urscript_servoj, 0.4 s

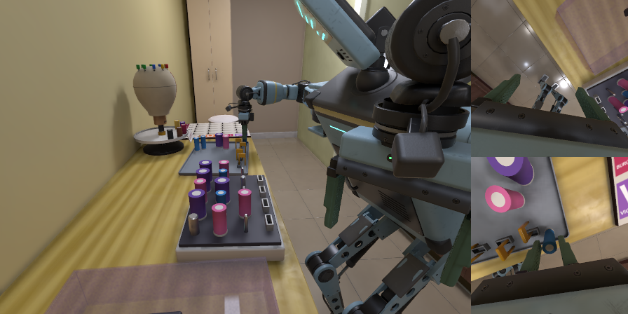R joints 118 113 -83 112 -87 92 -157, 282 -606 61, 0 0 -100, -40 -92 0, 34. L joints 19 125 32 119 126 -85 70, 404 331 219, 0 0 -100, 47 -88 0, 110. Torso joints 312. Base. Camera 619 498 414, -23 -90 -38, -97 26 -2
servoj([2.0647, 1.9797, -1.4447, 1.9591, -1.5255, 1.5986, -2.7487]) # right
rq_move(176) # right
servoj([0.3248, 2.1824, 0.5558, 2.0694, 2.1944, -1.4817, 1.2157]) # left
rq_move(0) # left
set_torso([0.312])
set_base([0.000, 0.000, 0.0000])

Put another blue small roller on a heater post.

servoj([2.0612, 1.9804, -1.4521, 1.9600, -1.5285, 1.5877, -2.7491]) # right
set_base([0.000, 0.000, 0.0002])
